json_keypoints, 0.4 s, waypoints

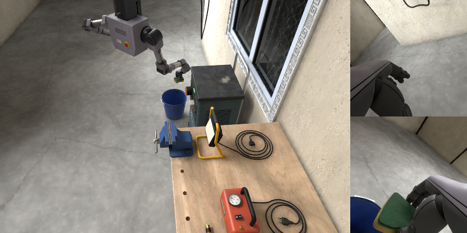R 456 -133 457, -1 7 -100, 41 91 6, 41, tips 15 16 125, 23 71 125, 5 71 126, -13 72 122, -32 64 109. L 373 490 661, 0 0 -100, -100 0 0, 96, tips 15 12 123, 26 -105 124, 5 -106 125, -16 -106 122, -40 -102 103. Base. Camera -1153 -1379 1933, 55 44 -71, 62 -78 0
{"right": {"points": [456.8, -141.3, 576.2, 443.5, -160.6, 454.7, 468.1, -105.3, 458.3], "thumb": [15.3, 15.5, 125.1], "index": [22.6, 71.1, 125.5], "middle": [5.0, 71.0, 125.5], "ring": [-13.0, 71.9, 122.1], "little": [-31.6, 64.1, 109.4]}, "left": {"points": [373.4, 489.9, 780.7, 315.4, 489.8, 660.6, 431.4, 489.8, 660.7], "thumb": [15.0, 12.0, 123.1], "index": [25.9, -105.4, 124.4], "middle": [5.0, -106.2, 125.3], "ring": [-16.1, -106.3, 121.7], "little": [-39.7, -102.0, 103.2]}, "base": [0.0, 0.0, 0.000]}

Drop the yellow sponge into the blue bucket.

{"right": {"points": [393.0, -126.5, 526.9, 389.9, -140.6, 405.7, 410.7, -100.4, 408.9], "thumb": [15.4, 24.6, 124.3], "index": [22.6, 67.8, 124.9], "middle": [5.0, 69.1, 125.7], "ring": [-13.0, 69.8, 121.4], "little": [-31.8, 63.7, 109.4]}, "left": {"points": [372.3, 490.3, 780.4, 314.3, 490.3, 660.4, 430.3, 490.2, 660.4]}, "base": [-0.1, 0.0, 0.000]}
